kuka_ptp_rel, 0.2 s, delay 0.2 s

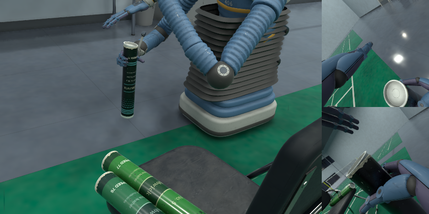R joints 36 35 -38 116 16 -8 107, 691 -11 498, 17 98 1, 98 -17 4, 65, tips 10 4 144, 22 85 142, 6 82 142, -10 87 138. L joints 76 18 -51 123 20 -106 53, 706 -36 629, 14 -2 -99, -98 14 -14, 32, tips 62 -120 83, 27 -161 111, 4 -172 118, -19 -163 112. Torso joints 51. Camera 1385 1250 1080, -49 -71 -50, -84 53 7

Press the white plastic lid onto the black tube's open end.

R: GRIP(49.8)
L: GRIP(34.2)
L: SET_thumb({thumb_x 12.9, thumb_y 9.0, thumb_z 5.0})
L: SET_index({index_x -1.2, index_y 6.3, index_z 7.3})
L: SET_middle({middle_x 0.0, middle_y 3.2, middle_z 3.0})
L: SET_ring({ring_x 1.0, ring_y 0.0, ring_z 1.0})
